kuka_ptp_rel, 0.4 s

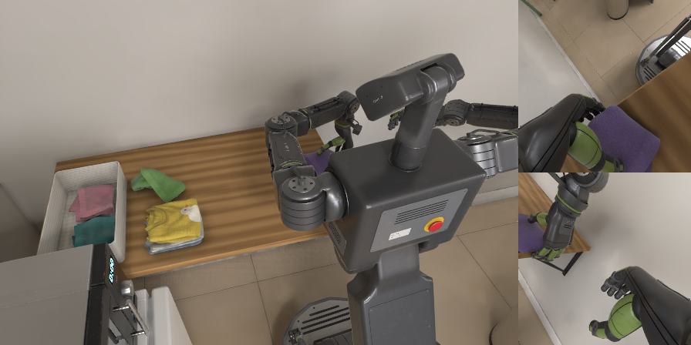R joints 52 93 -70 129 53 -27 34, 418 -315 1002, 24 9 -97, 90 36 26, 53, tips 15 13 125, 21 80 125, 4 80 125, -12 81 121, -27 83 110. L joints 80 -7 -92 63 80 -87 -23, 449 -67 931, 5 64 -77, 7 76 64, 83, tips 15 2 124, 21 -96 126, 4 -96 125, -13 -96 122, -27 -95 107. Torso joints 479. Base. Camera -444 442 1863, 68 -19 -71, -29 -95 -3

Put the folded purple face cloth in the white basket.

R: GRIP(52.2)
L: PTP_REL {A1 1.23, A2 1.03, A3 1.07, A4 1.90, A5 0.66, A6 -1.46, A7 0.60}
L: GRIP(83.1)
